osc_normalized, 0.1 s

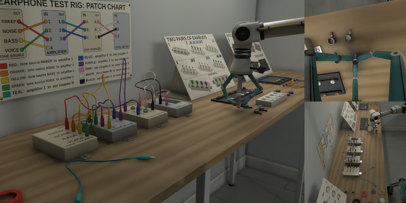R 523 -545 -4, 0 0 -100, 63 77 0, 15, tips 0 -13 167, 12 7 167, -12 7 167. Base. Camera 66 516 318, 62 -75 -25, -77 -64 0

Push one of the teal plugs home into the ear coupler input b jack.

[-0.002, 0.000, -0.018, 0.003, 0.004, 0.068, 1.00, 0.000, 0.000, 0.000, 0.000, 0.000, 0.000, 0.000, 0.000, 0.000, 0.000, 0.000, 0.000]
